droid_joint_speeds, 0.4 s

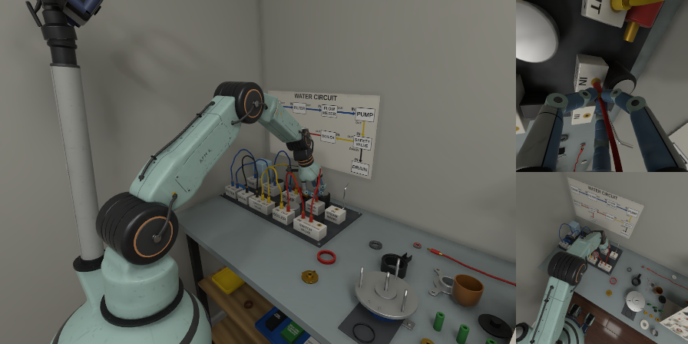R joints -9 44 74 -18 36 38, 673 64 90, 34 -11 -93, 90 -26 36, 4, tips 0 -16 146, 7 3 147, -6 3 147. Torso joints 274. Base. Camera -151 -512 590, 62 69 -38, 73 -68 -5

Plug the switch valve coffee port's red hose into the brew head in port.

[-0.01, 0.02, 0.01, -0.02, -0.03, 0.03, 0.97, 0.000, 0.005, -0.004, -0.007, -0.003, -0.005, 0.006, -0.005, -0.005, 0.000, 0.000, 0.000, 0.000]
